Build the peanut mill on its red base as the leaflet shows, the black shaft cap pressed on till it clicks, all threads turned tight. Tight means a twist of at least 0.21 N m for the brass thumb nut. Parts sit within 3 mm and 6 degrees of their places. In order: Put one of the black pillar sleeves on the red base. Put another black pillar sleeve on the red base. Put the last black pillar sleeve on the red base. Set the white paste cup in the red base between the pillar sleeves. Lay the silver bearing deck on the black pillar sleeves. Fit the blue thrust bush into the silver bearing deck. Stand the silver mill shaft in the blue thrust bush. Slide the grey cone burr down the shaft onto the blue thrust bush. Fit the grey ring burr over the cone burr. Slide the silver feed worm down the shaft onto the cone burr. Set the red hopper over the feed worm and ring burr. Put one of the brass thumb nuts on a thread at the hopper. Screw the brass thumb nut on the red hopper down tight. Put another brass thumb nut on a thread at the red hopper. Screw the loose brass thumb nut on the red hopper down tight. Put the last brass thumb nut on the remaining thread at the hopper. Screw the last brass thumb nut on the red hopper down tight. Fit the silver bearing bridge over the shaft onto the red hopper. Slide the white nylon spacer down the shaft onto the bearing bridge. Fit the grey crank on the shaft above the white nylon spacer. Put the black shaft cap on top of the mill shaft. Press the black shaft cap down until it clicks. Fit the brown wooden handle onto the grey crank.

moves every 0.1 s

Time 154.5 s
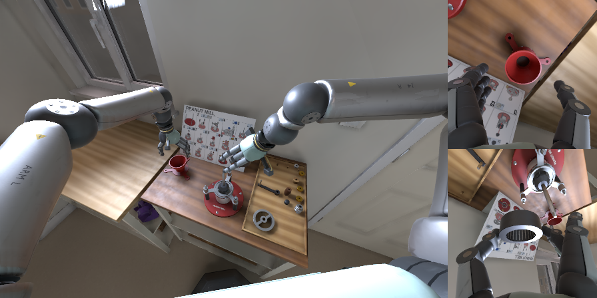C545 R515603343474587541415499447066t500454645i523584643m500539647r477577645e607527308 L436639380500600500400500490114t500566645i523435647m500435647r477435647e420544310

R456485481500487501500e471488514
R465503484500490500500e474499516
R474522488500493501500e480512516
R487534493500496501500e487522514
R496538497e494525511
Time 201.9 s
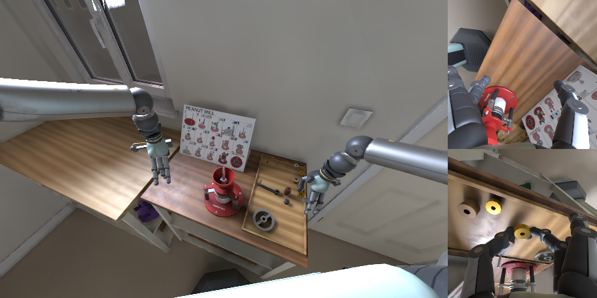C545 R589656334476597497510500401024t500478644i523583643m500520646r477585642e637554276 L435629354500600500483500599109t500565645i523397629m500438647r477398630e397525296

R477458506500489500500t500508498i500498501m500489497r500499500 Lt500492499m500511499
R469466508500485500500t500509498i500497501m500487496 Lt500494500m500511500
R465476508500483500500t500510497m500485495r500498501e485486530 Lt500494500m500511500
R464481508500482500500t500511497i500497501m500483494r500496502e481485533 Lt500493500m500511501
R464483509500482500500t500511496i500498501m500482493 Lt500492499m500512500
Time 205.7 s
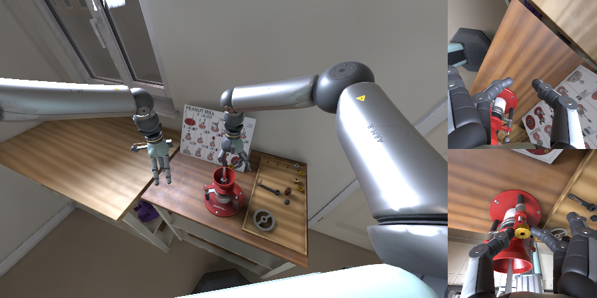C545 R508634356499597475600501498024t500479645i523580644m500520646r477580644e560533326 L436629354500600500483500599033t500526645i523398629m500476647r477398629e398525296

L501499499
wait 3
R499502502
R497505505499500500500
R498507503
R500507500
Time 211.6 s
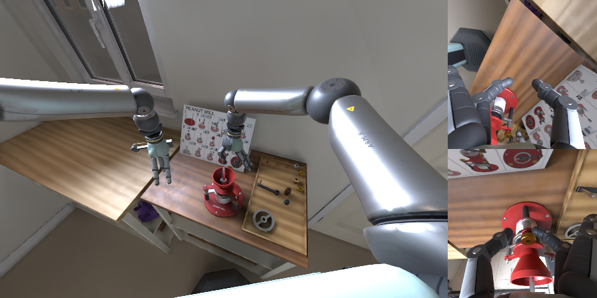C545 R505639363491597476593500464032t500475645i523601631m500524646r477602630e560541327 L435629353500600500483500599033t500526645i523398629m500476647r477398629e398525296

R485499480t500499500
R489499473t500499500 L500499498
R488499470m500493500
R507499475m500488499e519497498
R527499484m500491499
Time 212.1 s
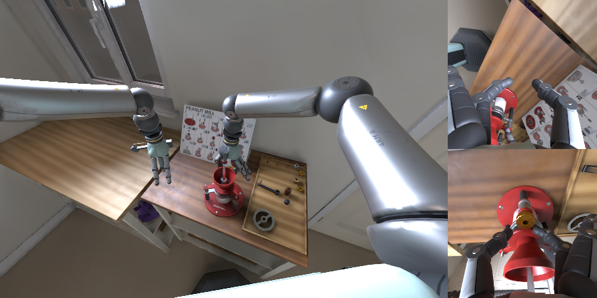C545 R505638352492597477594499465033t500474645i523601631m500525647r477602630e566540327 L436629354500600500483500599033t500526645i523398629m500476647r477398629e398525296

R525500502m500498499
R513500518
R512499525
R514500525t500505499m500501500
R496500520t500507499
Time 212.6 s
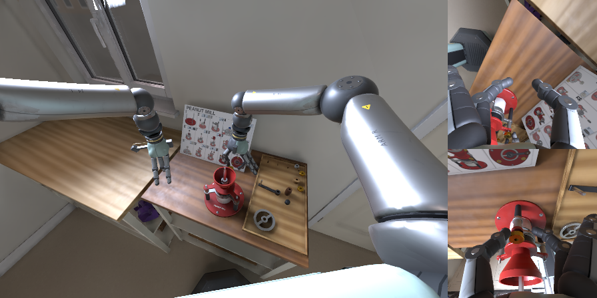C545 R512639361491597476593499464034t500472645i523601631m500524646r477602630e568539327 L436629354500600500483500599033t500526645i523398629m500476647r477398629e399525296

R475499513t500505499
R474499496t500502500
R484499480
R489499473t500499500
R489499470t500499500
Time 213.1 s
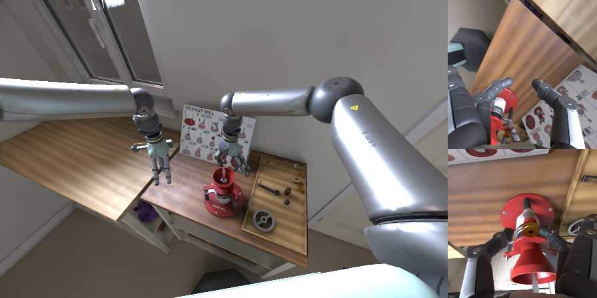C546 R502639356492597477594499465041t500474645i523601631m500533648r477602630e561540327 L435629353500600500483500599033t500526645i523398629m500476647r477398629e397525296

R506499475m500488499
R526499481m500491499
R524500490m500497500
Rm500501500
R502500499
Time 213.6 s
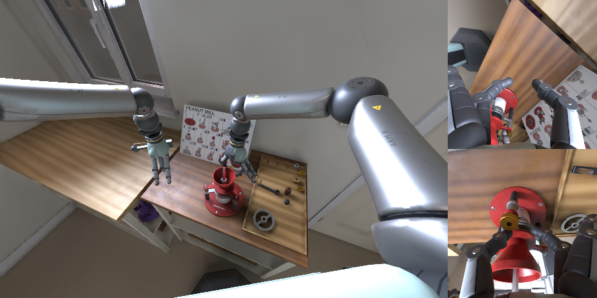C545 R509639350491597477593500464032t500474645i523601631m500524646r477602630e572540326 L435629354500600500483500599033t500526645i523398629m500476647r477398629e398525296

hold
hold
hold
R502499510
R504499522
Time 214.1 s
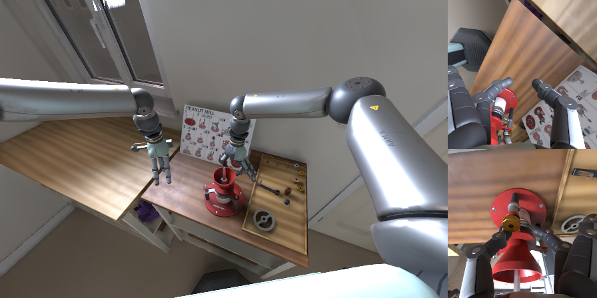C545 R509639353491597476594500465036t500471646i523601631m500525647r477602630e571540327 L435629354500600500483500599033t500526645i523398629m500476647r477398629e398525296

R510499526
R514500526t500505499
R497500521t500507499
R475499513
R474499496t500502500
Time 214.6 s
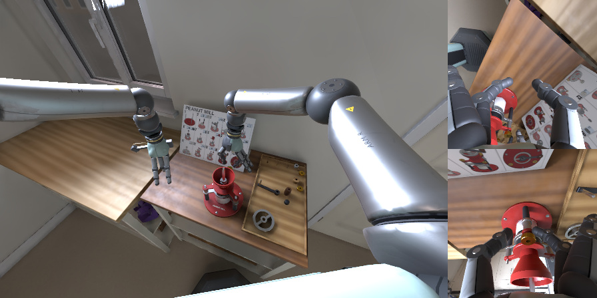C545 R504639363491597476593500464033t500474645i523601631m500525647r477602630e559541327 L435629353500600500483500599033t500526645i523398629m500476647r477398629e398525296

R485499480
R490499473m500499500
R489499470m500493499
R507499475m500487499
R526499484m500491499
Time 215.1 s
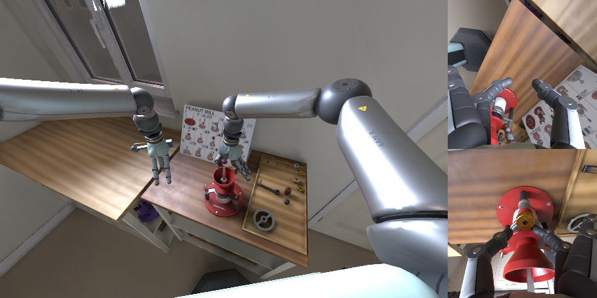C545 R505639352492597477594499465032t500474645i523601631m500525647r477602630e566541328 L436629354500600500483500599033t500526645i523398629m500476647r477398629e398525296

R525499502m500498500
R513500518
R512500525
R514500524t500504499m500501500
R496500520t500507498m500501500
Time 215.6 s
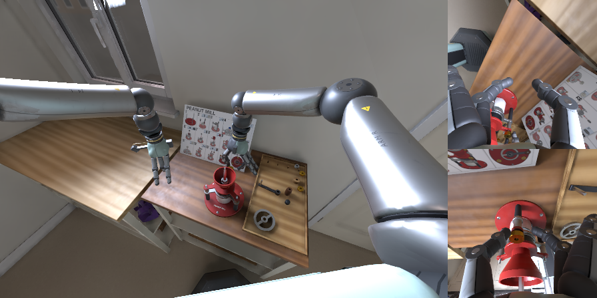C545 R512639361491597476593499464034t500472646i523601631m500524647r477602630e568541327 L436629354500600500483500599033t500526645i523398629m500476647r477398629e399525296

R475500514
R474499496t500502499
R485498480
R490498473t500499500
R489499470m500493499
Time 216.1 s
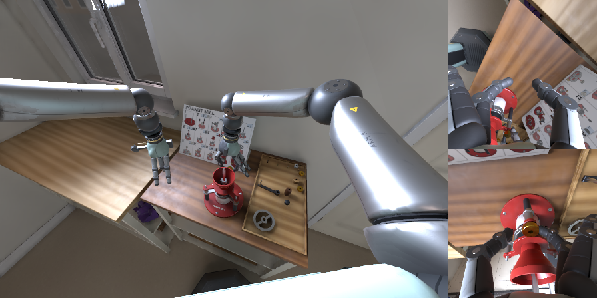C546 R502639356492597477594499465041t500474644i523601631m500533648r477602630e561542327 L435629353500600500483500599033t500526645i523398629m500476647r477398629e397525296

R506499475m500488498
R526499483m500490498
R525499502m500498500
R513500519
R511500525t500501500
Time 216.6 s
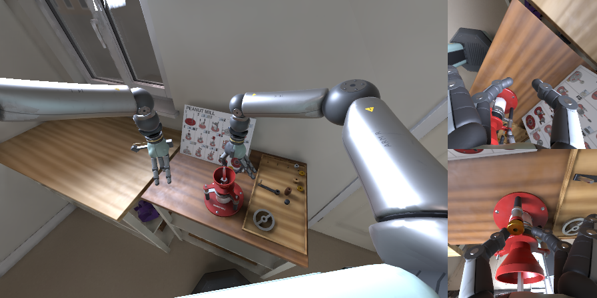C545 R509639356491597477594500465037t500469645i523601631m500523647r477602630e570541327 L435629354500600500483500599033t500526645i523398629m500476647r477398629e398525297

R514500524t500505499m500501500
R496500520t500507499m500501500
R474499513
R474499496t500502500
R485499480
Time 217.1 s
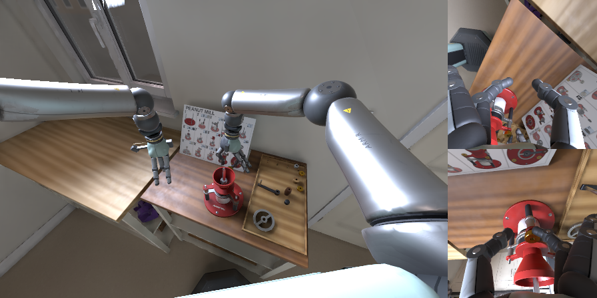C545 R504639362492597477593499464035t500475645i523601631m500527647r477602630e559542327 L436629353500600500483500599033t500526645i523398629m500476647r477398629e398525296

R490499473t500499500e508498500
R487499470m500493499e505500500
R497499479m500488498e508499499
R509500488m500489498e514501499
R511499494m500497500e511501499
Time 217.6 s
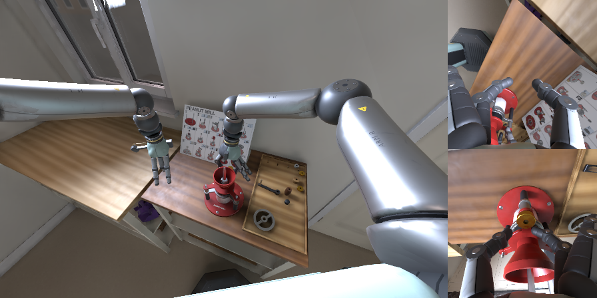C545 R504639352492597477593499464031t500474645i523601631m500523646r477602630e566542328 L436629354500600500483500599033t500526645i523398629m500476647r477398629e399525296

R508500497m500501500
hold
hold
hold
hold
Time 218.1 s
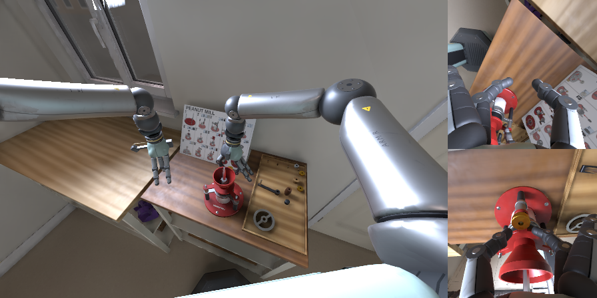C545 R505639352492597477593500464033t500474645i523601631m500524646r477602630e568541327 L435629354500600500483500599033t500526645i523398629m500476647r477398629e398525296

hold
hold
R509499495
R517499495
R514499507
R508499519
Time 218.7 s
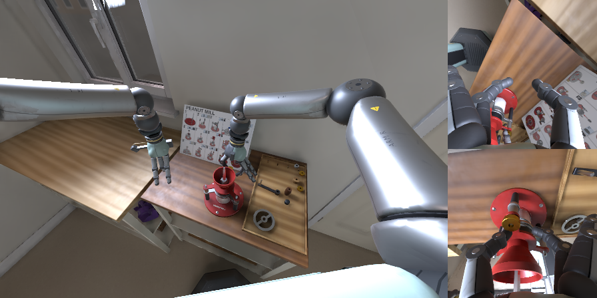C545 R509639352491597476594500465035t500471645i523601630m500524646r477602630e571541327 L435629354500600500483500599033t500526645i523398629m500476647r477398629e398525296

R511500525
R514501525t500506499
R496501521t500508499
R475499513
R474498496t500502500
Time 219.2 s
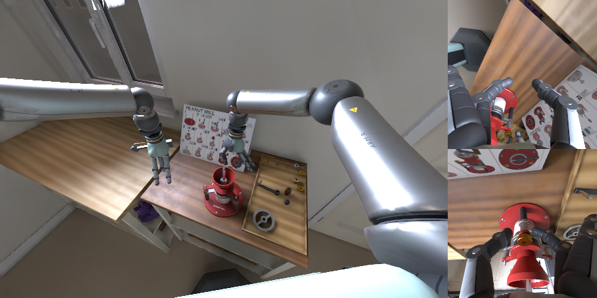C546 R506639363491597476593500464033t500474645i523601630m500524646r477602630e560542327 L435629353500600500483500599033t500526645i523398629m500476647r477398629e397524296

R485498480
R490499473t500499500
R489499471m500493500
R505499478m500488499
R523500487m500490499
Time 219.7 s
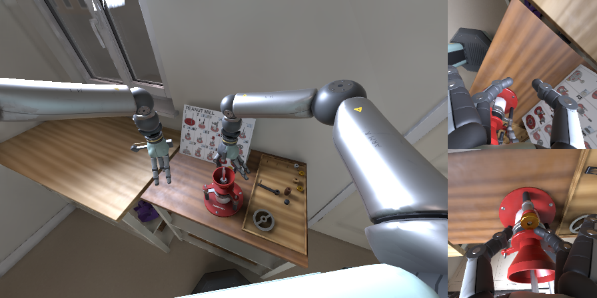C545 R503639353492597477594499465034t500474645i523601630m500526647r477602630e565542328 L436629354500600500483500599033t500526645i523398629m500476647r477398629e398524296

R522500503m500497499
R513500517m500501500
R510499521
R511499520t500503499
R498500516t500505499
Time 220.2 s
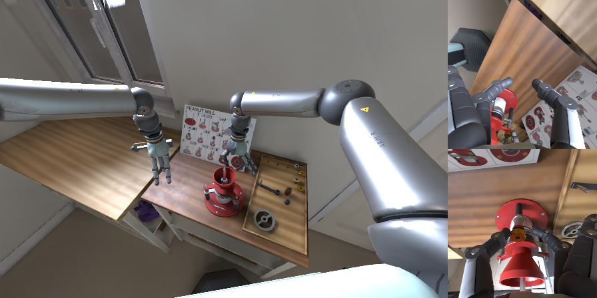C545 R511639360492597476593499464035t500471645i523601630m500524647r477602630e568542327 L436629354500600500483500599033t500526645i523398629m500476647r477398629e399525296

R482499509
R482499495t500501500
R489499482
R492499477
R491499477m500496499
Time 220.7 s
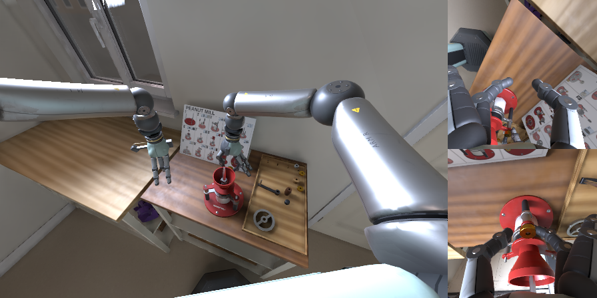C545 R504639357492597477593499464038t500474645i523601630m500530648r477602630e563542327 L435629353500600500483500599033t500526645i523398629m500476647r477398629e398524296

R504499480m500493499
R518499487
R518500502m500499500
R511500516
R510500521
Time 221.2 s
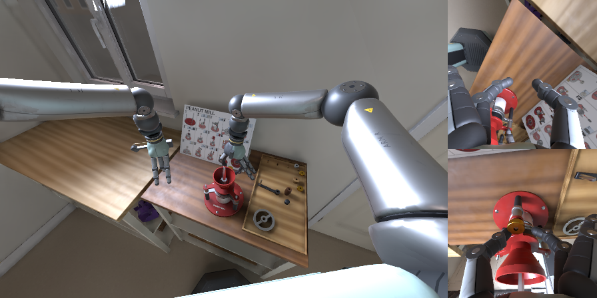C545 R508639355491597477594500465035t500471646i523601630m500524647r477602630e569542327 L435629354500600500483500599033t500526645i523398629m500476647r477398629e398525296

R511500521
R498499516t500505499
R482498509
R482499495t500501500
R490499482
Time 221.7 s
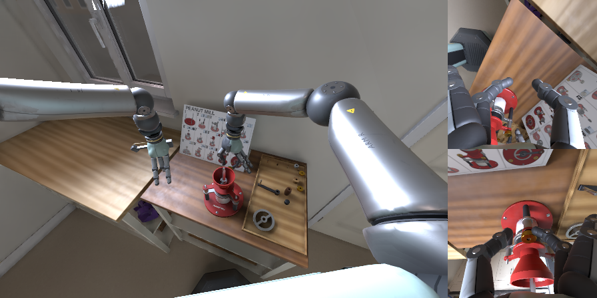C545 R505639361492597476593499464033t500474645i523601630m500525647r477602630e561543328 L436629353500600500483500599033t500526645i523398629m500476647r477398629e398524296

R492499477
R489499478
R490499486m500493499
Rm500494499
R499500498m500498500
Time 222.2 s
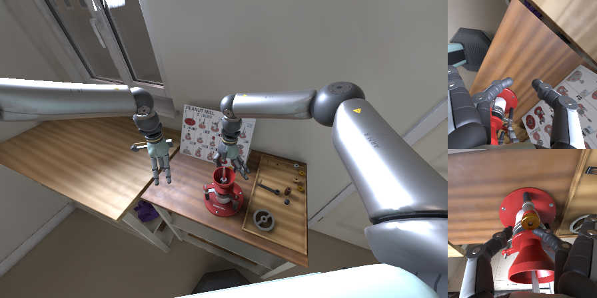C545 R502639354492597477593499464033t500474645i523602630m500525647r477602630e564543328 L435629354500600500483500599033t500526645i523398629m500476647r477398629e398525296

hold
R504499498
R514499494m500499499
R524499492
R519499502m500501500
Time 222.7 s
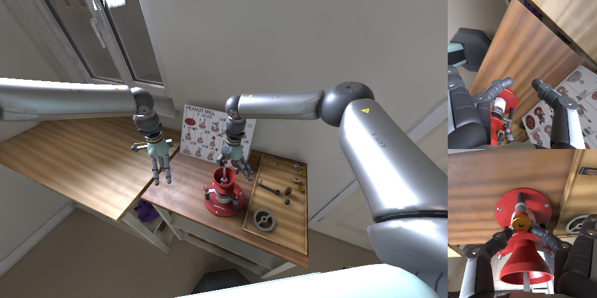C545 R507639352492597477593499464032t500474645i523602630m500523646r477602630e570543327 L436629354500600500483500599033t500526645i523398629m500476647r477398629e398525296

R510499515
R509499521
R511500521t500504499
R498500517t500506499
R483499510t500503499
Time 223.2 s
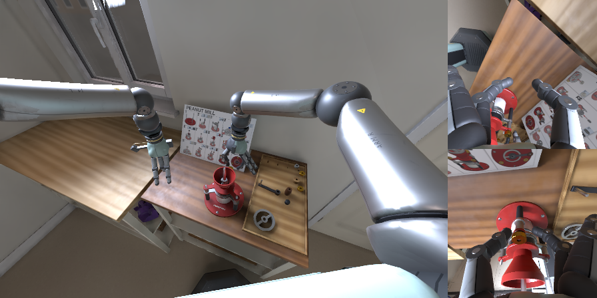C545 R510639362491597476593500464034t500473645i523602630m500525647r477602630e565543327 L435629354500600500483500599033t500526645i523398629m500476647r477398629e398525296

R483499495
R489499481e501498500
R492499476
R490499476m500496499
R504499481m500493499
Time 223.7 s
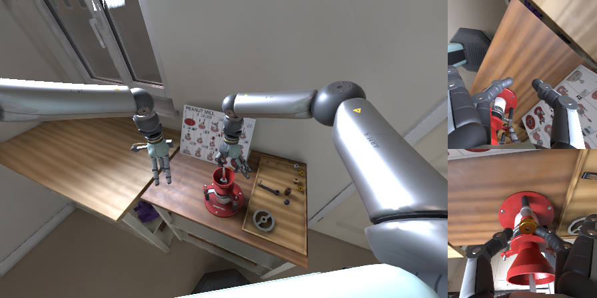C545 R503640355492597477593499464035t500474645i523602630m500528647r477602630e564543328 L435629353500600500483500599033t500526645i523398629m500476647r477398629e398525296

R519499488m500495499
R519500503m500499500
R511500516
R510500521
R512499521
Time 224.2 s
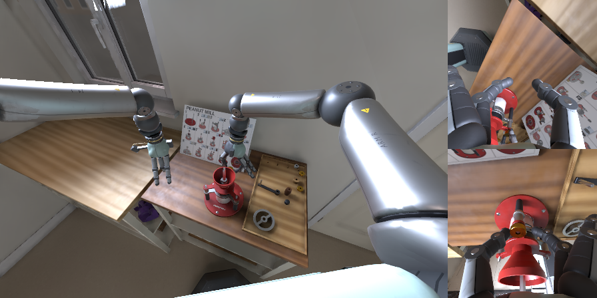C545 R510640358491597477594500465036t500470645i523602630m500524647r477602630e568542327 L436629354500600500483500599033t500526645i523398629m500476647r477398629e398525296

R498499516t500505499
R482499509
R482499495t500501500
R489499482
R491499476
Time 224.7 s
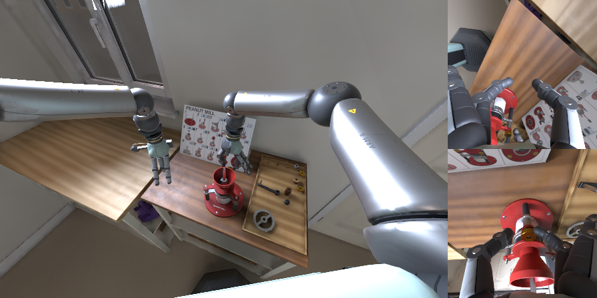C545 R505640359492597477593499464036t500474645i523602630m500529647r477602630e563543327 L436629353500600500483500599033t500526645i523398629m500476647r477398629e398525296

R490499477
R497499484m500493499
R507499492m500494499
R511500502m500498499
R510500510500499500500t500499500m500501500
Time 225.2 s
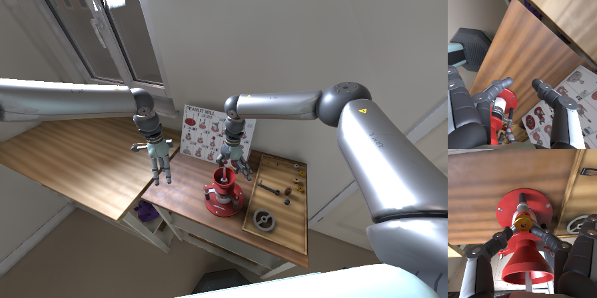C545 R505640354492597477593500464031t500474645i523602630m500523646r477602630e567543328 L436629354500600500483500599033t500526645i523398629m500476647r477398629e398525296

R507500510500494500500
R504499506500489500500
R501499502501485500500
R500499499501483500500t500499500m500501500
R500499498500482500500
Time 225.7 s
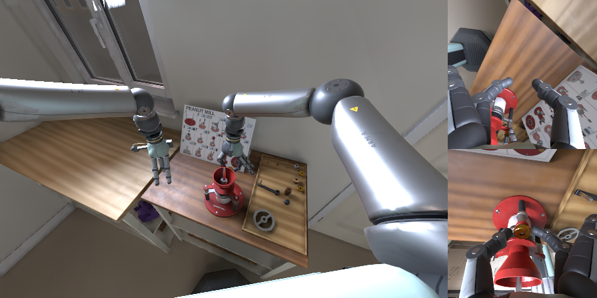C545 R507640357496597476599500485034t500473645i523602630m500525647r477602630e561541327 L436629354500600500483500599033t500526645i523398629m500476647r477398629e398525296

R501499499500482500500t500499500m500501500
R500500499500482499500m500501500
R500500499500483499500t500499500m500501500
R500499498500485500500
R501499498500487500500
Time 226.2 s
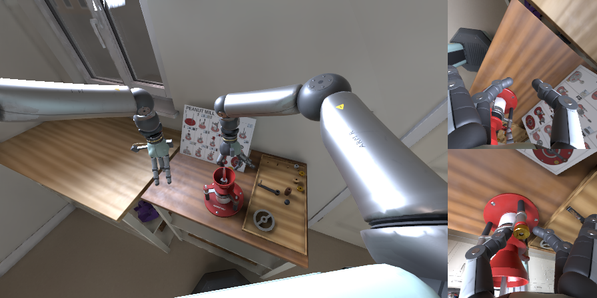C545 R507640357505597475598500518036t500472645i523602630m500526647r477602630e553538327 L436629354500600500483500599033t500526645i523398629m500476647r477398629e398525296

R501499498500492500500
hold
hold
Rt500501500i500501499m500498500
Rt500505500m500495500
Rt500508500m500491500
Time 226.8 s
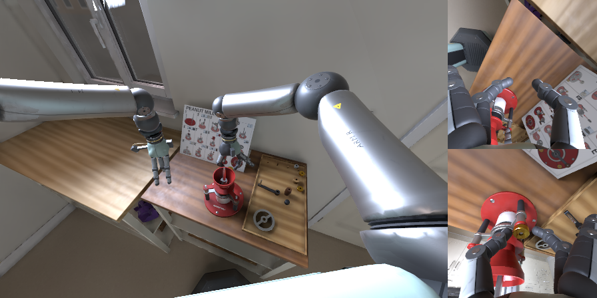C545 R507640357507597476597500525032t500474645i523601630m500524647r477602630e552538327 L436629354500600500483500599033t500526645i523398629m500476647r477398629e398525296

Rt500511500m500489500
Rt500503499i500501499m500494498
Rt500513495i500499501m500481491r500498502
Rt500524488i500496503m500465479r500495504
Rt500531484i500494505m500458473r500492506
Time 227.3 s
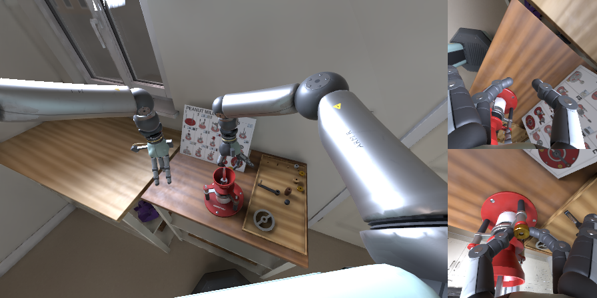C545 R507640357507597476597500525021t500478644i523598633m500517645r477599632e552538327 L436629354500600500483500599033t500526645i523398629m500476647r477398629e398525296

R501499499501501500500i500493506m500460474r500493506
R501498499501507500500t500531484i500494505m500458473r500494505
R502498499500514500500i500494504r500493505
R502498499500517501500i500496503m500457473
R502498499500518501500i500497502
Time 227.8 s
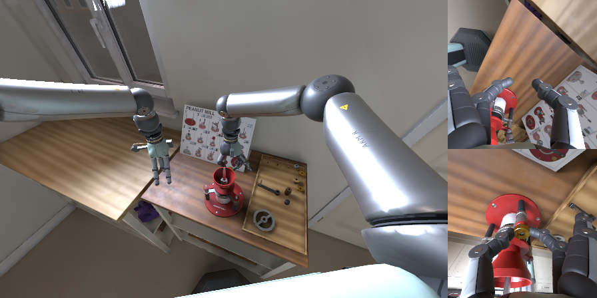C545 R507640357501597475600500504020t500479644i523590639m500517645r477589640e556539327 L436629354500600500483500599033t500526645i523398629m500476647r477398629e398525296

R502498499500518500500i500496502r500496502
R502498499500517500500i500498501r500495503
R502498499500517500500i500498501
R502498499500518500500i500496502r500495502
R502498499500518500500
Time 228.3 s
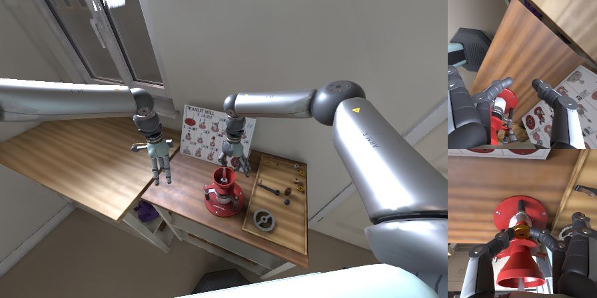C545 R507640357494597476596499472020t500479644i523586642m500517645r477582643e564542328 L436629354500600500483500599033t500526645i523398629m500476647r477398629e398525296

R501498499500518501500
R501498499500518501500i500496502r500496502
R501498499500518501500
R501497498500518500500
R501497498500518500500i500497501
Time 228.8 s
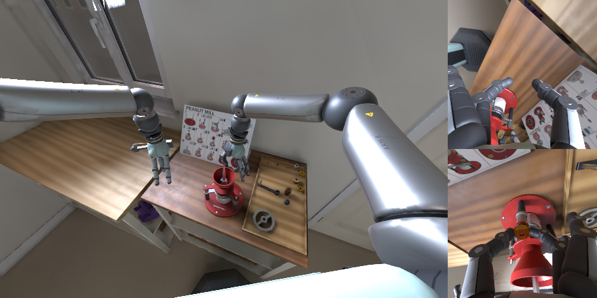C545 R507640357487597480582499443021t500479644i523581644m500517645r477578645e572545327 L435629354500600500483500599033t500526645i523398629m500476647r477398629e398525296

R501498498500518500500
R501498498500517501500
R500497498500511501500i500498501
R500498499
R500498499
hold
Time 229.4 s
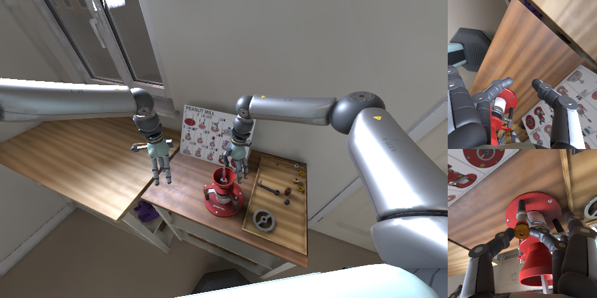C545 R507640357483597482571500429021t500479644i523577645m500517645r477578645e577548326 L435629354500600500483500599033t500526645i523398629m500476647r477398629e398525296

hold
hold
R500497499
R499497499
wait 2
Rt500517494m500476490
Rt500501500m500499500
Rt500499500m500500501
Rm500500499
Rt500499499m500499499
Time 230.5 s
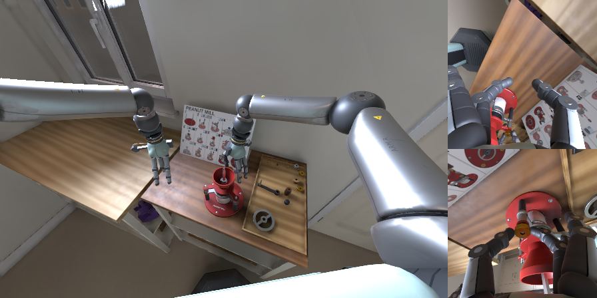C545 R507640357482597483570500429026t500477644i523577645m500521647r477578645e576548326 L435629354500600500483500599033t500526645i523398629m500476647r477398629e398525296

R500499498m500499499
Rt500495500i500502499m500503499r500502499
Rt500492501i500513493m500507500r500513493
Rt500493501i500519489m500508500r500514492
Rt500496501i500519488m500506501r500514492
Ri500513491m500502500r500513491
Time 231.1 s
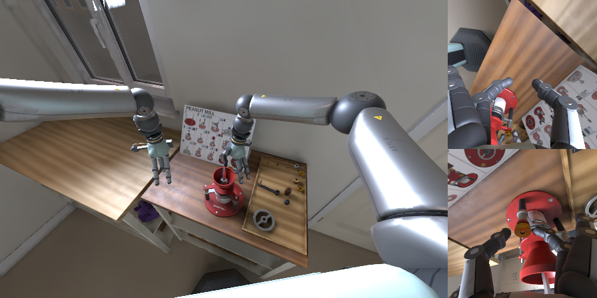C545 R507640357482597483570500428040t500470645i523593637m500528646r477590639e577548326 L435629354500600500483500599033t500526645i523398629m500476647r477398629e398525296

Ri500508493r500511491
Ri500505496r500508493
Ri500503497
Rr500503498
hold
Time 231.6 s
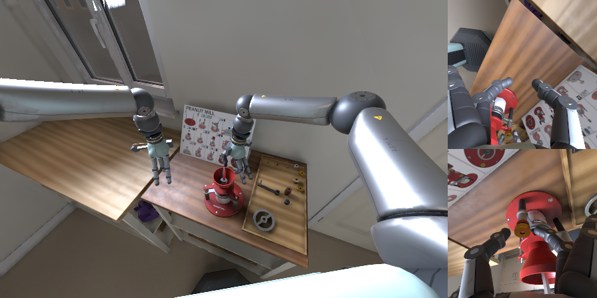C545 R507640357482597483570500428040t500470645i523601631m500528646r477602630e577548326 L435629354500600500483500599033t500526645i523398629m500476647r477398629e398525296

Ri500503497
Ri500504496
Ri500504496
R501500499i500504496
hold
Ri500504496
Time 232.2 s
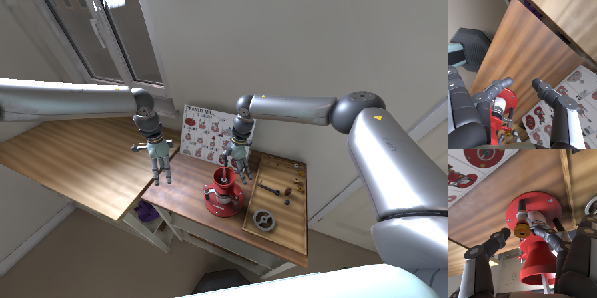C545 R507640357482597483570500428040t500470645i523599632m500528646r477602629e577548326 L435629354500600500483500599033t500526645i523398629m500476647r477398629e398525296

hold
hold
R501491498
R504483498500502500500
R517478497500507500500i500504496e518487494
R530479495500512500500
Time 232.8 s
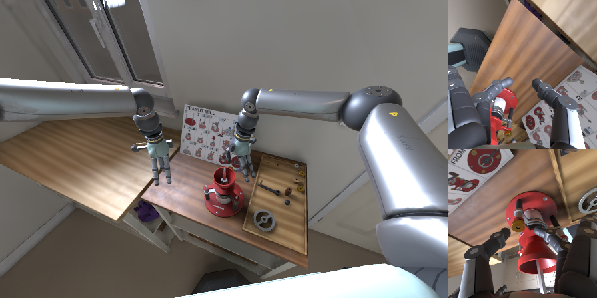C545 R512633356481597484564500423040t500470645i523599633m500528646r477602629e582544325 L436629354500600500483500599033t500526645i523398629m500476647r477398629e398525296

R539489493500516500500
R544501493500517500500
R544508493500518500500i500504496
R543510494499518500500
R542510494499518500500
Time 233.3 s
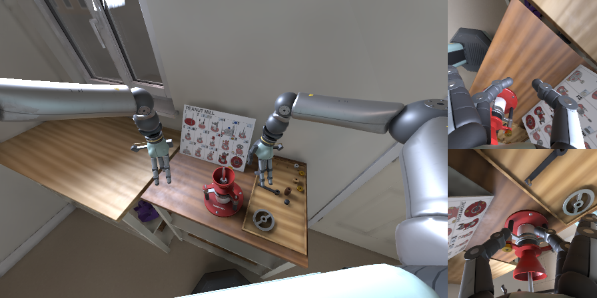C545 R535635354477597491536500407040t500470645i523598633m500528646r477602629e604546314 L435629354500600500483500599033t500526645i523398629m500476647r477398629e398525296

R542510493500518500500
R543510493500518500500i500504496
R544510493500518500500
R544510493500518500500e528505472
R543510494500518500500e524504473
